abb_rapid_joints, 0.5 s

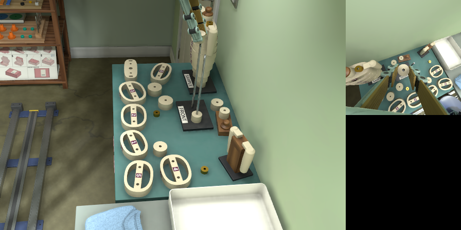R joints -1 45 67 -26 63 81, 1019 -107 366, 14 -39 -91, -93 -37 1, 37. Torso joints 152. Base. Camera 86 -809 1010, 57 48 -66, 68 -73 7
MoveAbsJ [-1.4,44.8,67.2,-26.0,62.6,80.8], vmax, fine, tool0;
g_MoveTo 37.4;
Set_torso [152.0];
Set_base [0.0,0.0,0.0];

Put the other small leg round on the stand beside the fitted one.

MoveAbsJ [-1.7,46.0,65.2,-26.6,62.5,81.3], vmax, fine, tool0;
g_MoveTo 24.7;
Set_base [0.1,-0.1,0.0];
